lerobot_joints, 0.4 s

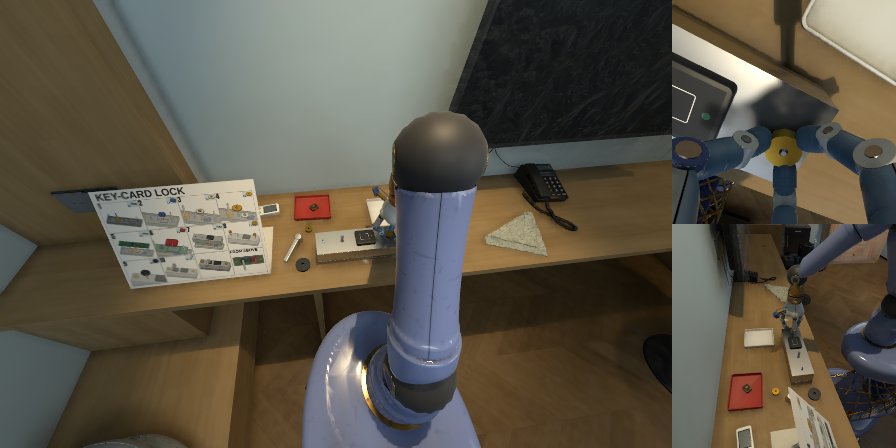R joints -8 22 -24 116 13 43 68, 453 -86 80, 0 0 -100, -4 -100 0, 20, tips 0 -18 145, 16 9 146, -15 9 146. Torso joints 432. Camera 16 141 701, 62 -8 -78, -12 -99 0
{"j1.pos": -7.9, "j2.pos": 22.4, "j3.pos": -23.8, "j4.pos": 116.3, "j5.pos": 12.9, "j6.pos": 43.4, "j7.pos": 68.5, "grip.pos": 14, "thumb_x.pos": 0.0, "thumb_y.pos": -18.3, "thumb_z.pos": 145.4, "index_x.pos": 15.8, "index_y.pos": 8.8, "index_z.pos": 145.9, "middle_x.pos": -14.6, "middle_y.pos": 9.1, "middle_z.pos": 145.8, "t1.pos": 432.4}

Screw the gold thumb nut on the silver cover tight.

{"j1.pos": -18.5, "j2.pos": 24.9, "j3.pos": -36.5, "j4.pos": 116.2, "j5.pos": 20.4, "j6.pos": 45.0, "j7.pos": 118.0, "grip.pos": 4, "thumb_x.pos": 0.0, "thumb_y.pos": -4.3, "thumb_z.pos": 138.4, "index_x.pos": -3.3, "index_y.pos": -1.9, "index_z.pos": 134.8, "middle_x.pos": 1.7, "middle_y.pos": -4.1, "middle_z.pos": 134.8, "t1.pos": 432.5}
